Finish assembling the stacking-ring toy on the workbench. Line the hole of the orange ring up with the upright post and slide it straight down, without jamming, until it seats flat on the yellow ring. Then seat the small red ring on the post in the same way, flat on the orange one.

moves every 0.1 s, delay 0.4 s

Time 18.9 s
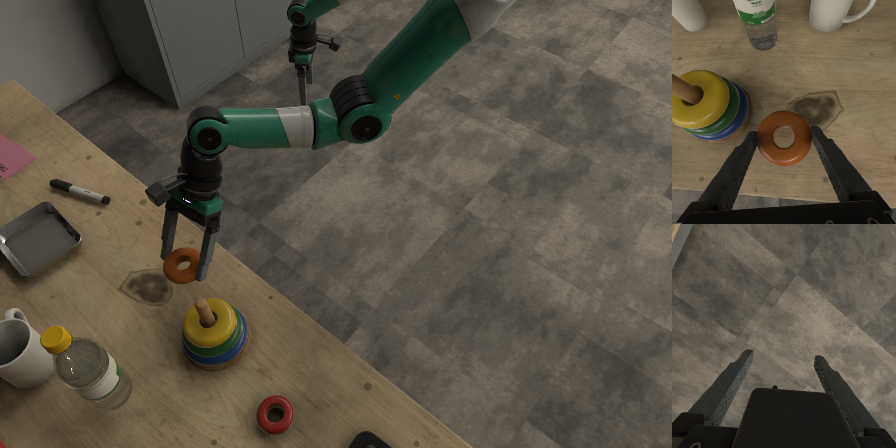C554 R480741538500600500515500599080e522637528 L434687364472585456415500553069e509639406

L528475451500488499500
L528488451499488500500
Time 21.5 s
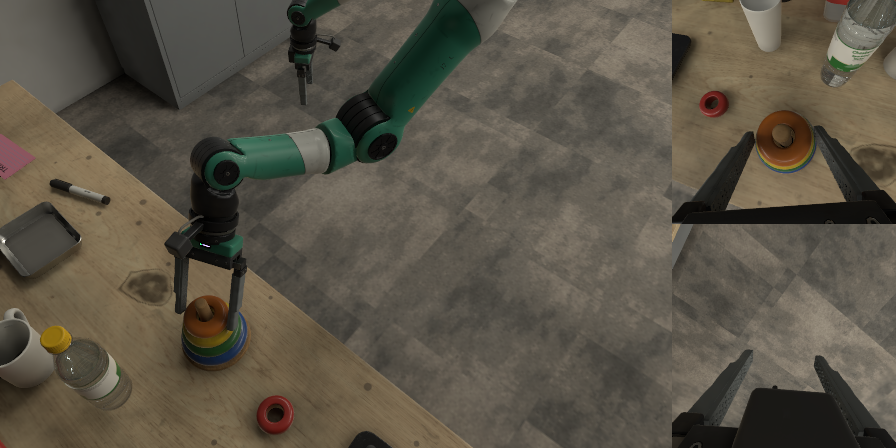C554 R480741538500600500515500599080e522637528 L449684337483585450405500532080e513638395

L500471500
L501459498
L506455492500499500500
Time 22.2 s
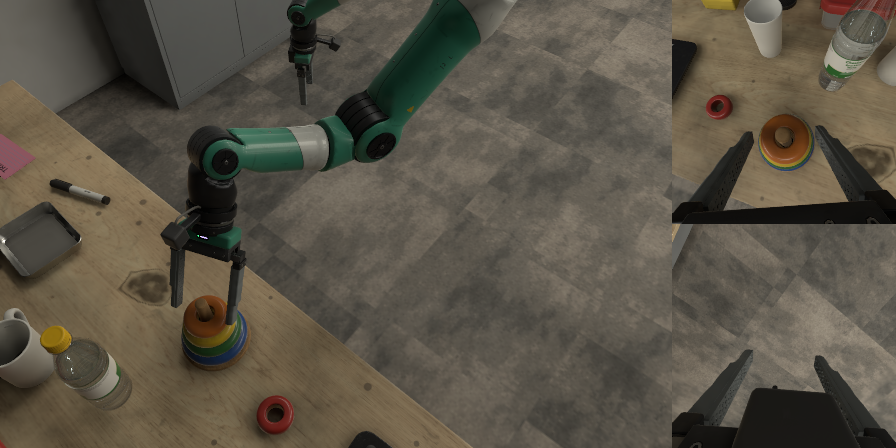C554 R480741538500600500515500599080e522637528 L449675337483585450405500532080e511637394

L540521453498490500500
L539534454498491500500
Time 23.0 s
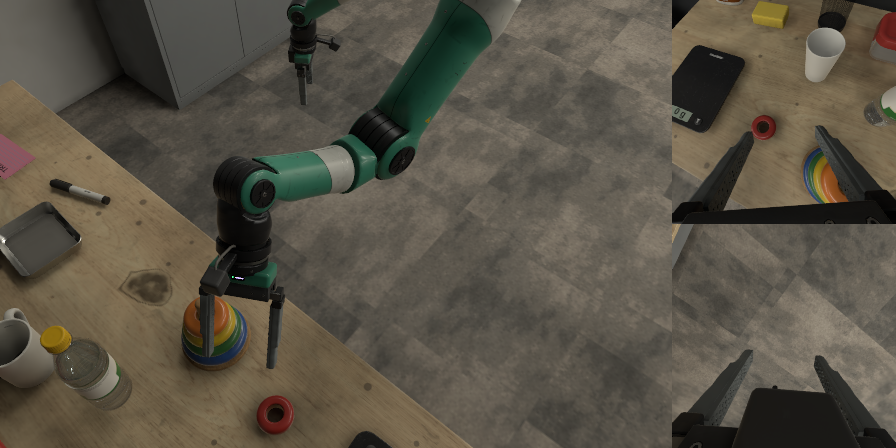C554 R480741538500600500515500599080e522637528 L469677314491584446401500517080e519638385

hold
hold
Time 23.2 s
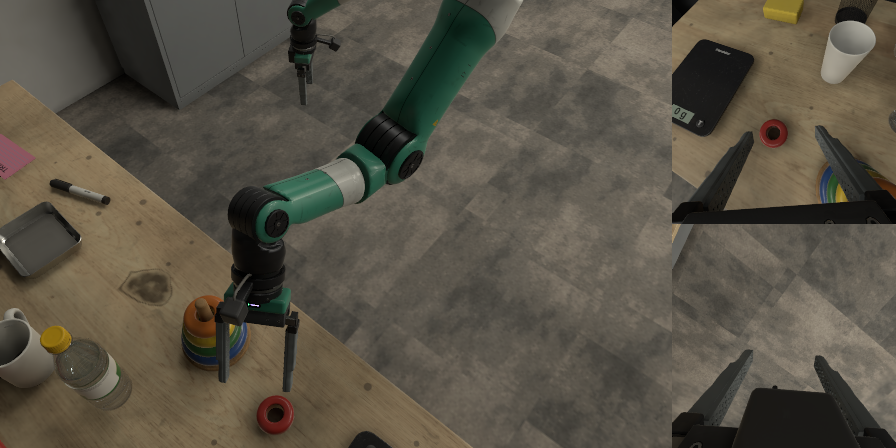C554 R480741538500600500515500599080e522637528 L473684309493583445401500513080e521639384

hold
hold
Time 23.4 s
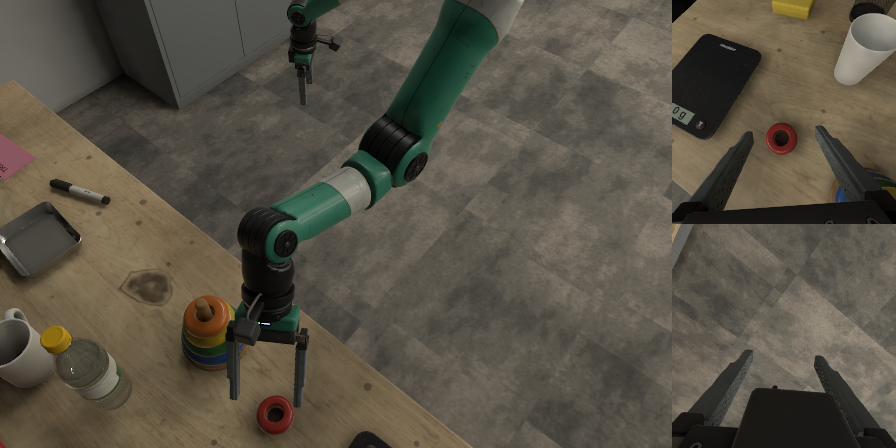C554 R480741538500600500515500599080e522637528 L476688306494583444401500511080e522639383

L501506499
L501514499
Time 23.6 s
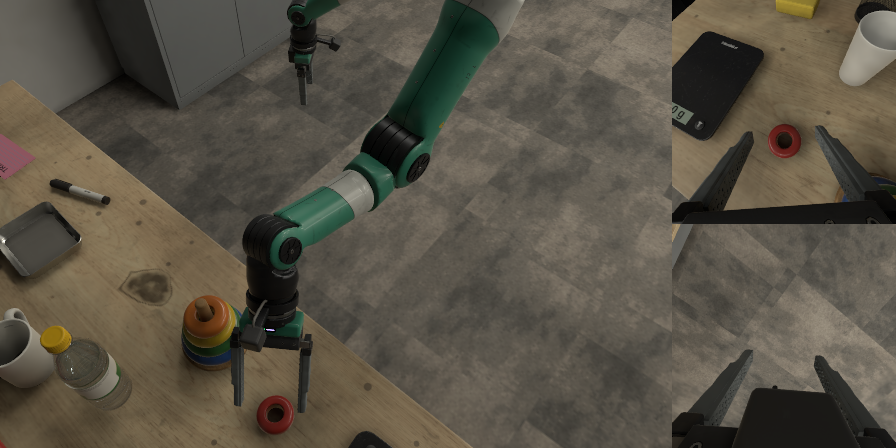C554 R480741538500600500515500599080e522637528 L476689306494582444401500510080e522639383

L501526499
L501535499
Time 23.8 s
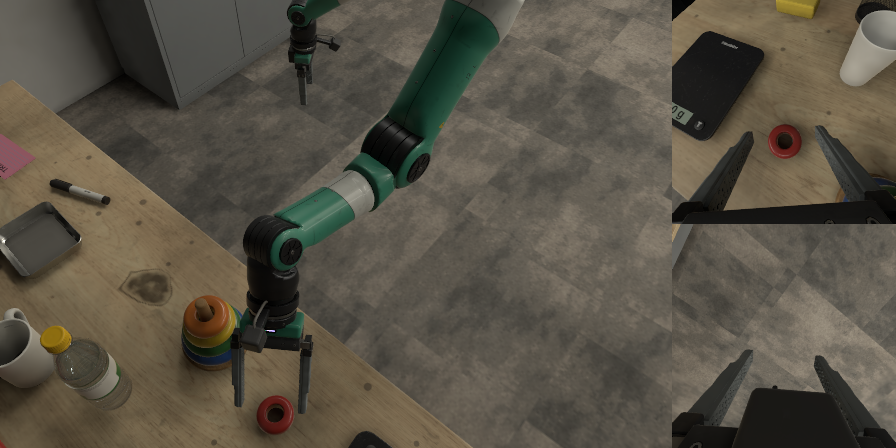C554 R480741538500600500515500599080e522637528 L476689306494582444401500510080e522639383

L501534500
L500527500
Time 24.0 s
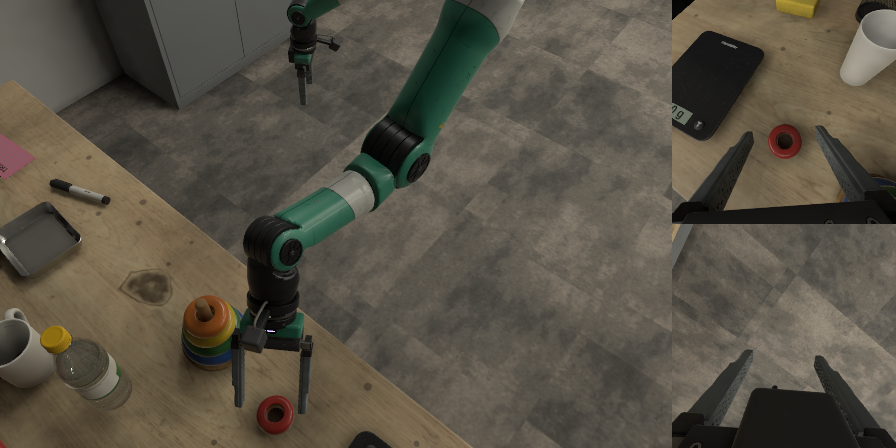C554 R480741538500600500515500599080e522637528 L476691305494582444401500510080e522639383

L500516500
hold
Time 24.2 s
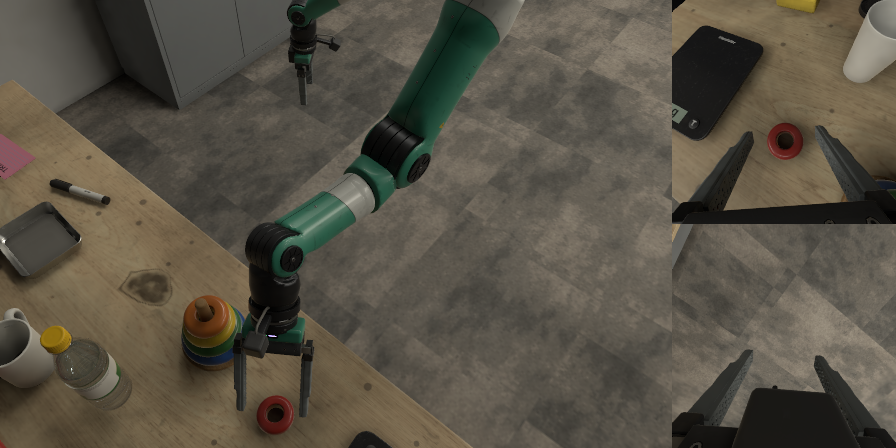C554 R480741538500600500515500599080e522637528 L477696305494582444401500510080e522639383

hold
L500500500500500500460
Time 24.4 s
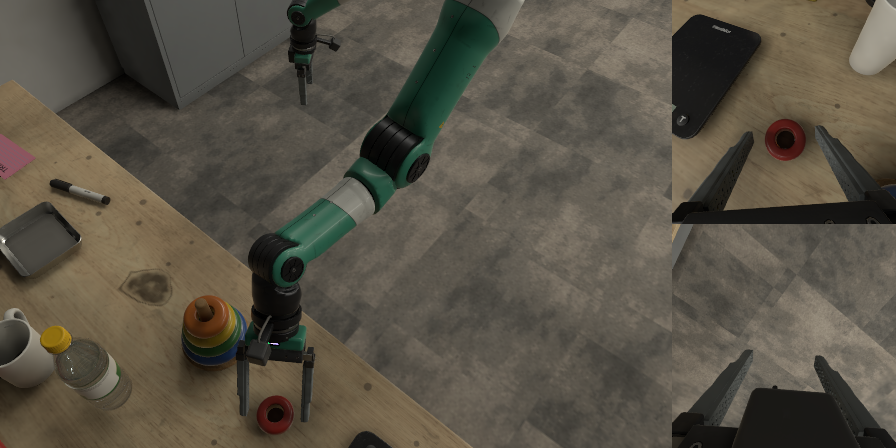C554 R480741538500600500515500599080e522637528 L477701305494582444401500510080e522638383

L500500500500500500460
L500500500500500500460
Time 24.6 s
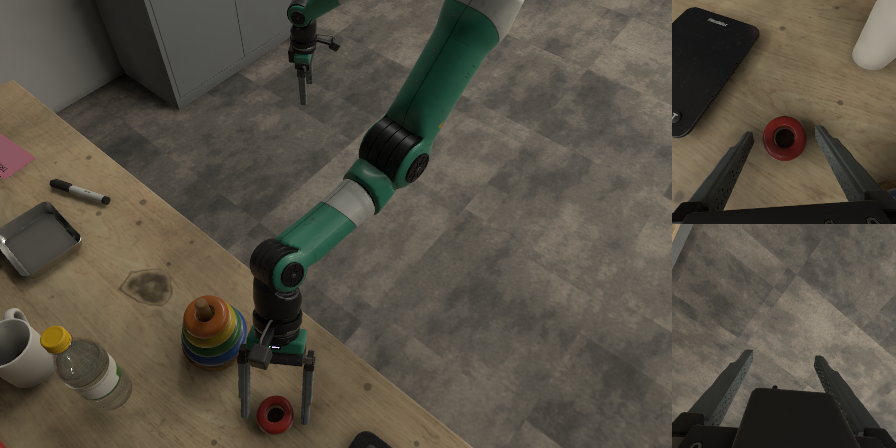C554 R480741538500600500515500599080e522637528 L477703305494582444401500510080e521638382

L500501500500500500460
L500501500500500500460
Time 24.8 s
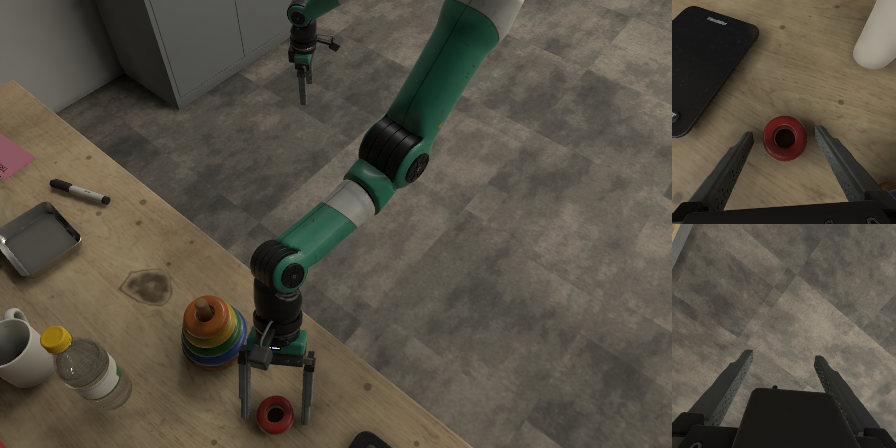C554 R480741538500600500515500599080e522637528 L477703305494582444401500510080e521638382

L500501500500500500490
L500501500500500500490
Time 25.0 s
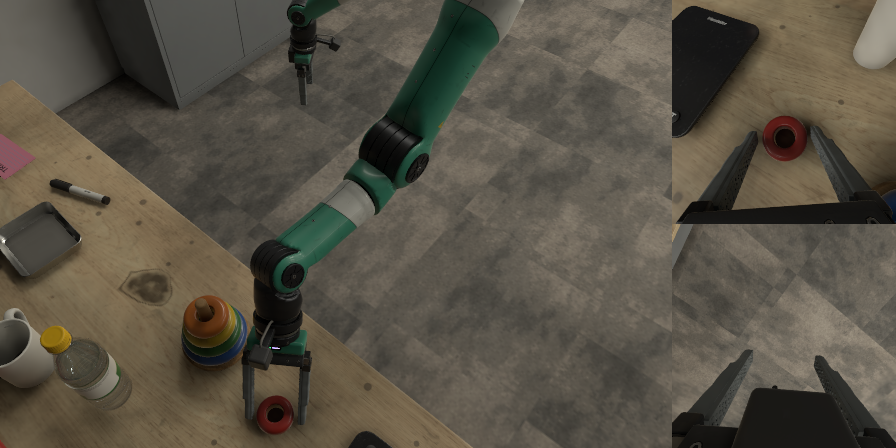C554 R480741538500600500515500599080e522637528 L477703305494582444401500510057e521638382

L500501500500500500490
hold
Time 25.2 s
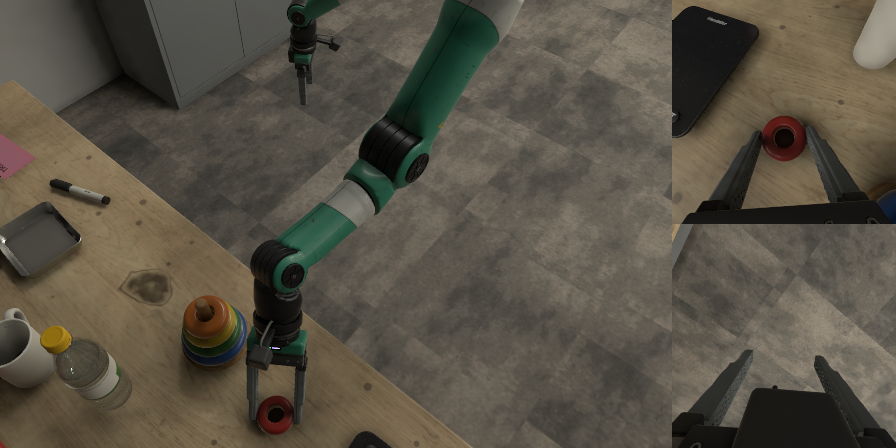C554 R480741538500600500515500599080e522637528 L477703305494582444401500510056e521638382

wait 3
L500494500
L500485501
L497468503500501500500
L494454506
L487443514500503500500
L481439522500504499500
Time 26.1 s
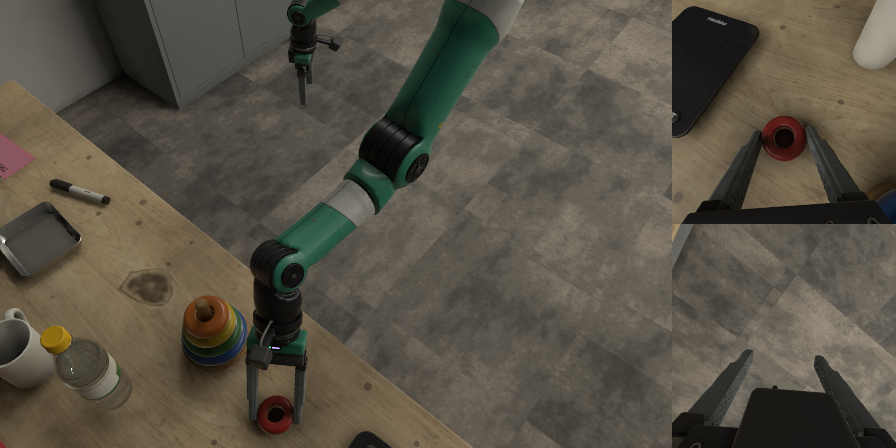C554 R480741538500600500515500599080e522637528 L477702305494582444401500510056e522638383

L474440532500506499500
L468445539501508499500
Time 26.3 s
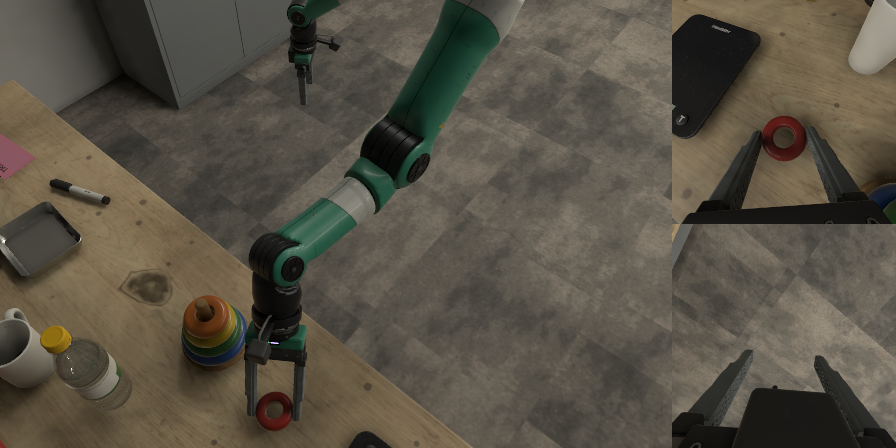C554 R480741538500600500515500599080e522637528 L476695306493582444401499511056e522639384

L462453545501509500500
L458462549501510500500
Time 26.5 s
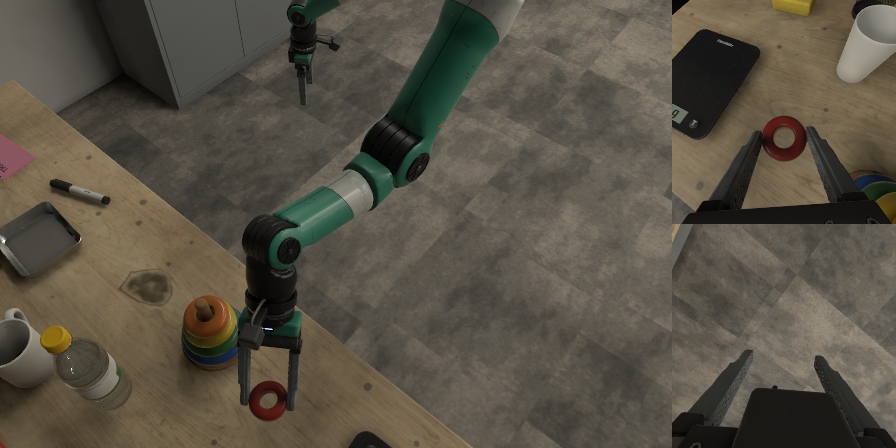C554 R480741538500600500515500599080e522637528 L474686309492582444401500513056e522640385

L457475551500510500500
L458486549500510500500
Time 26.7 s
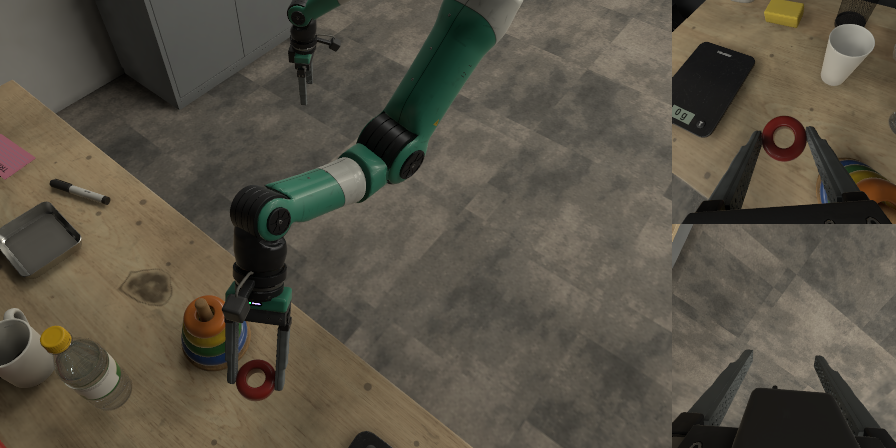C554 R480741538500600500515500599080e522637528 L469676314490582444401500517056e519639387

L466495541500508500500
L475499529500506500500
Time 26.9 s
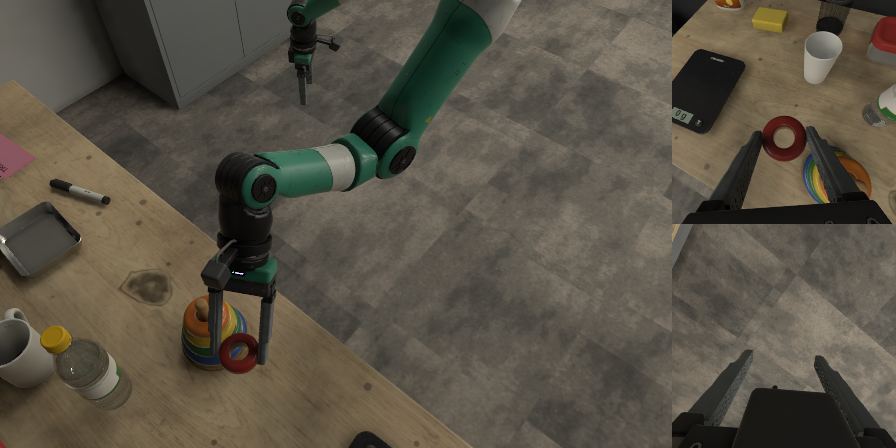C554 R480741538500600500515500599080e522637528 L463670322487582445402500522056e516638389

L486500517
hold
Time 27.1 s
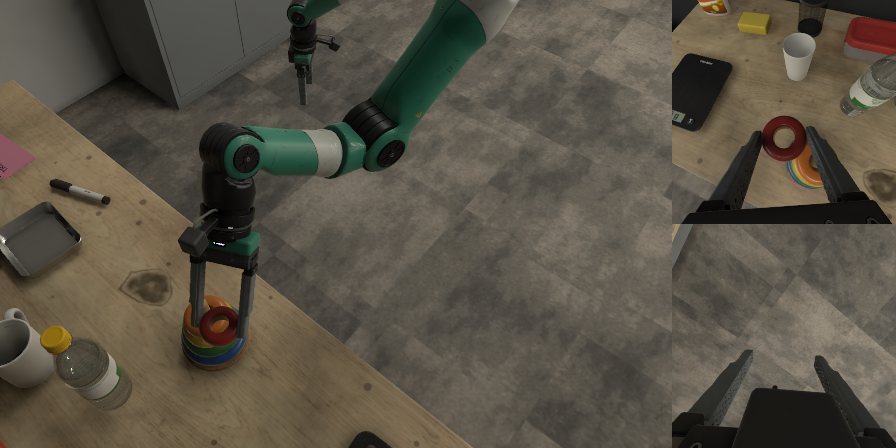C554 R480741538500600500515500599080e522637528 L456666330485582445404500527056e513637392

hold
hold
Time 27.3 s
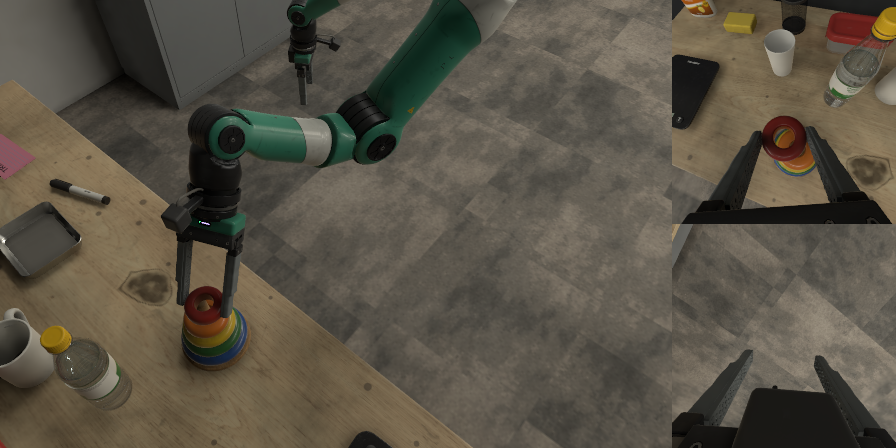C554 R480741538500600500515500599080e522637528 L451666335483582446405500531056e511637394

hold
L499505499
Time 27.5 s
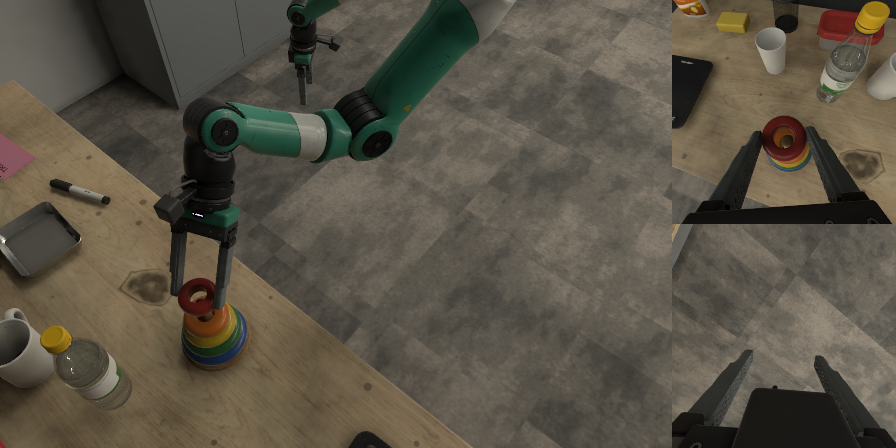C554 R480741538500600500515500599080e522637528 L449666337482582446405500532056e510637395

L499511499
L499519499
L500524500
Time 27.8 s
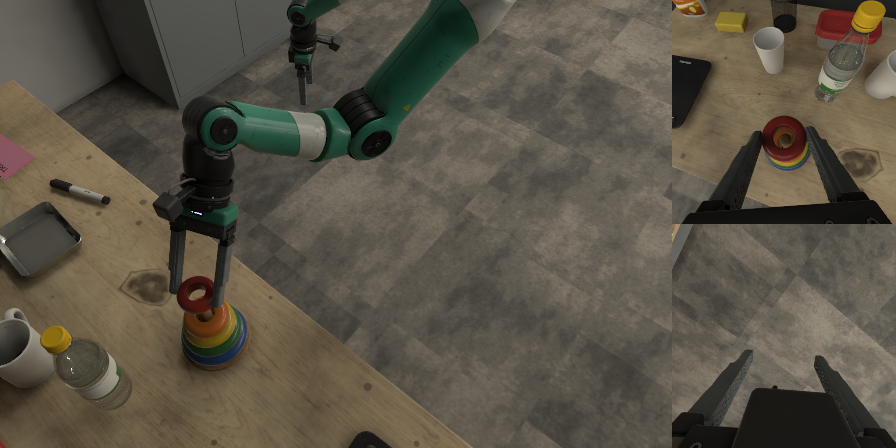C554 R480741538500600500515500599080e522637528 L449666337482582446405500532056e510637395

L500526500
L500525500
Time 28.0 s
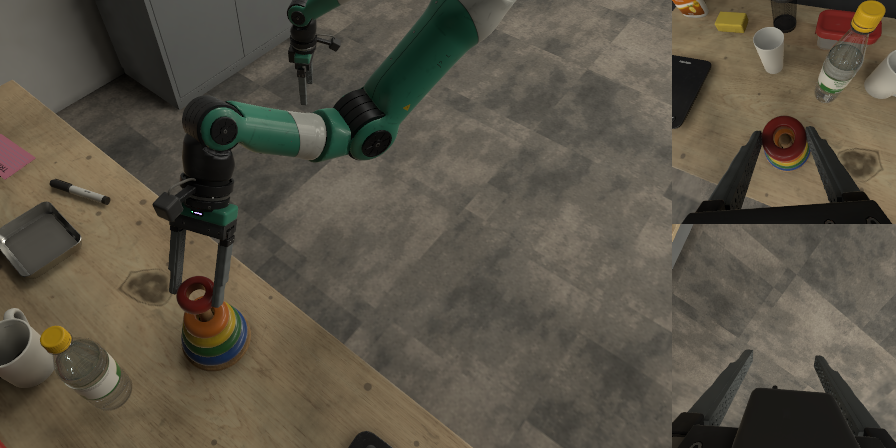C554 R480741538500600500515500599080e522637528 L449667337482582446405500532056e511637395

L500519500
L500513500500500500524
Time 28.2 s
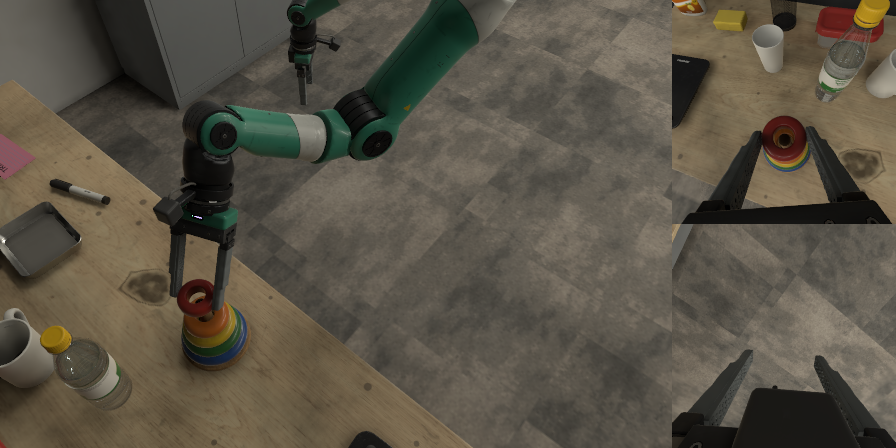C554 R480741538500600500515500599080e522637528 L449670337482582446405500532056e511637396

hold
hold
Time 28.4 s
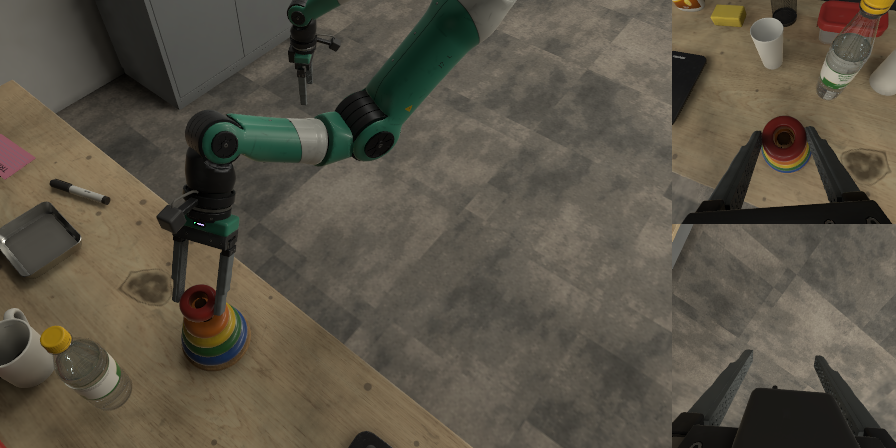C554 R480741538500600500515500599080e522637528 L449674337482582446405500532056e512638396

L500501500
hold
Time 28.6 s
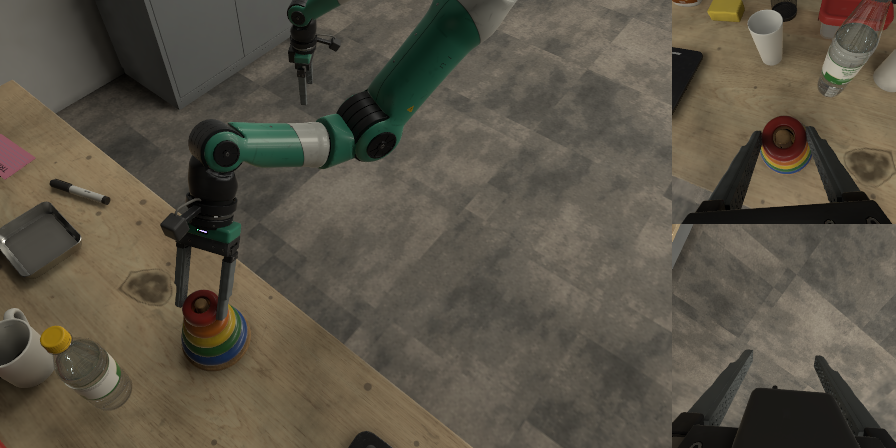C554 R480741538500600500515500599080e522637528 L449677337482582446405500532056e513639396

hold
L501495501
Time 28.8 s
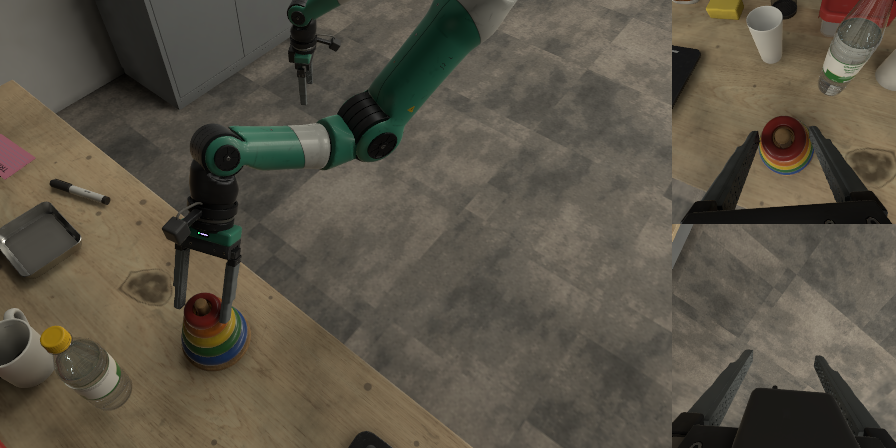C554 R480741538500600500515500599080e522637528 L449678337482582446405500532079e513639396

L501489503
L503477508
L505469514
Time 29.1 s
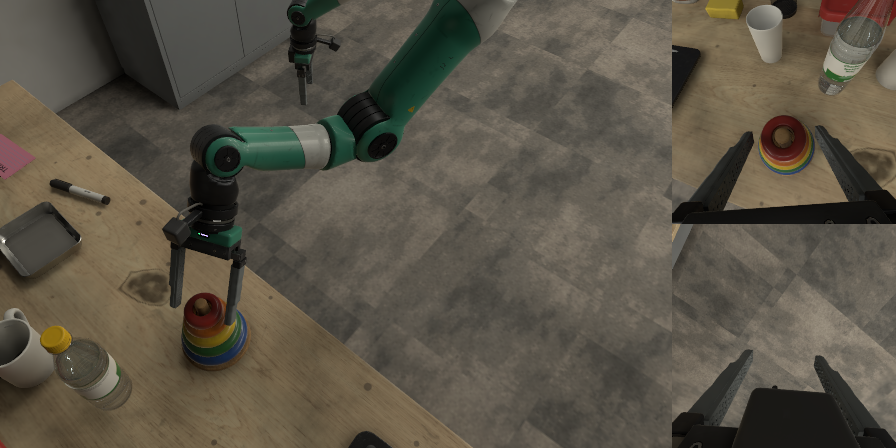C554 R480741538500600500515500599080e522637528 L449679337482582446405500532080e513639396

L509466526
L513469538
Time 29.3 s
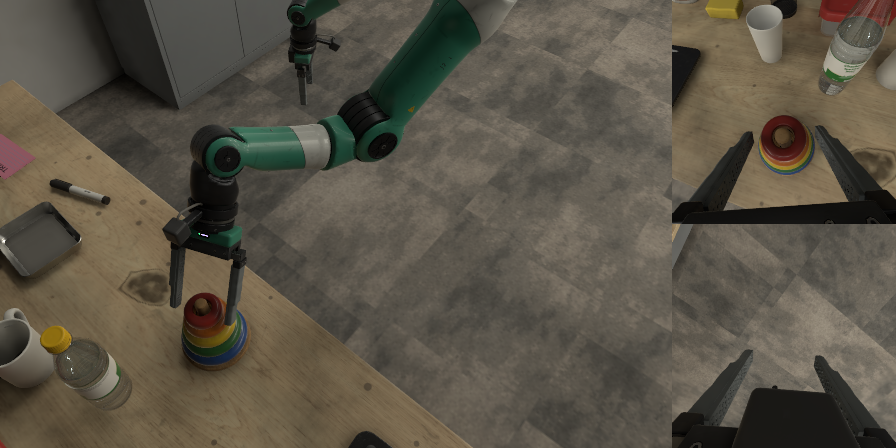C554 R480741538500600500515500599080e522637528 L449678337482582446405500532080e513639397

L515475545
L516480545
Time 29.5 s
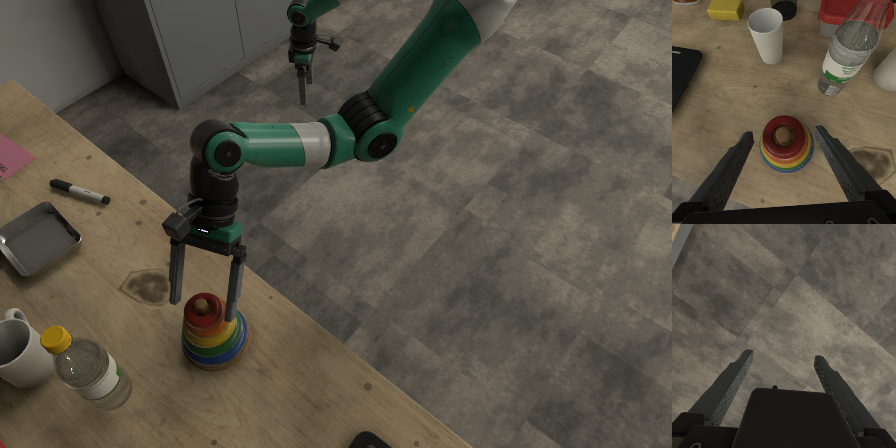C554 R480741538500600500515500599080e522637528 L450674338482582446405500532080e513639397

L513486537
L509490527
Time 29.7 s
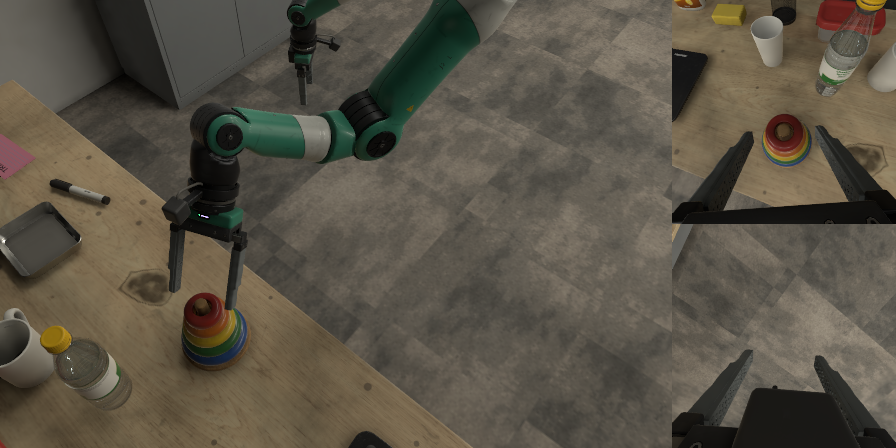C554 R480741538500600500515500599080e522637528 L451668342482582446405500532080e513640399

L505495515
L503497507
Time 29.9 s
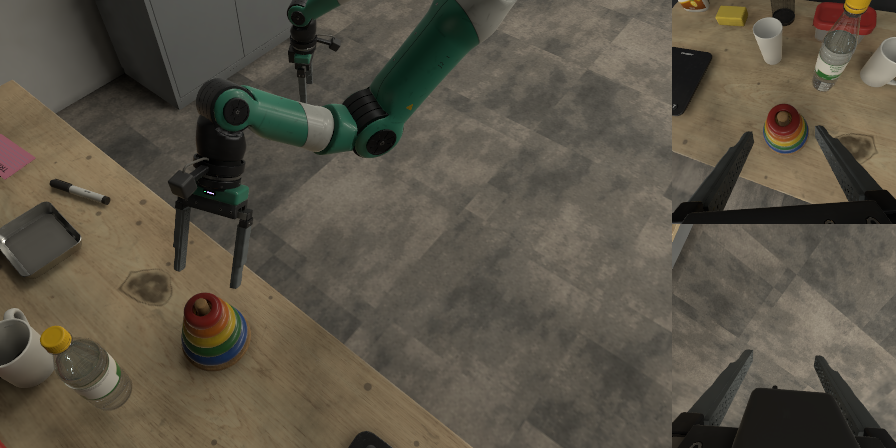C554 R480741538500600500515500599080e522637528 L453664350481582446405500532080e514642403

hold
L500500501501500500500
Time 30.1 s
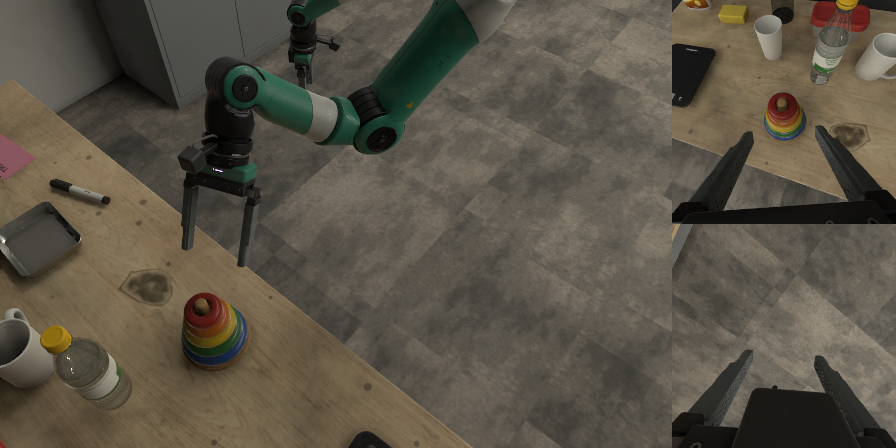C554 R480741538500600500515500599080e522637528 L455662356481582446405500532080e515643405

hold
hold
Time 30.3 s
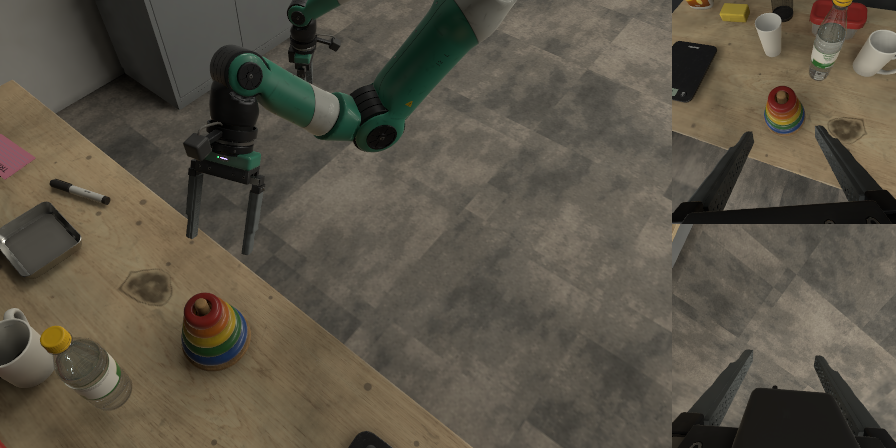C554 R480741538500600500515500599080e522637528 L456661358482582446405500532080e515643406

hold
hold
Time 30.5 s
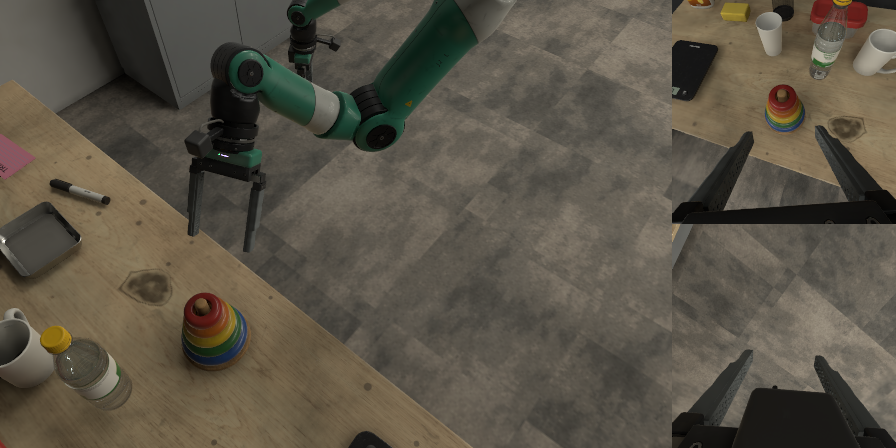C554 R480741538500600500515500599080e522637528 L456661358482582446405500532080e515643406

hold
hold
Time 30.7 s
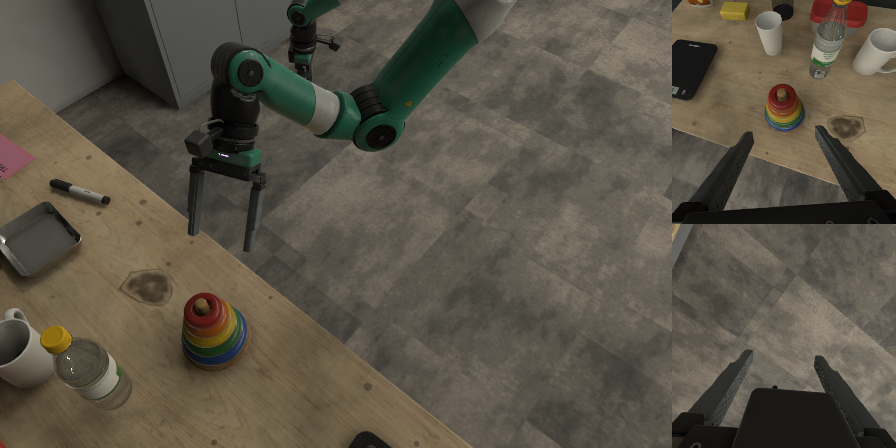C554 R480741538500600500515500599080e522637528 L456661358482583447405500532080e515643406

hold
hold
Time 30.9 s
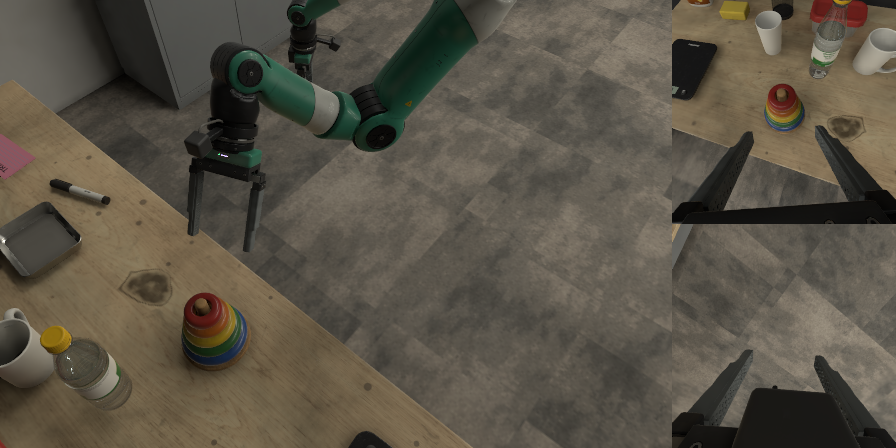C554 R480741538500600500515500599080e522637528 L456661358482583447405500532080e515643406

hold
hold
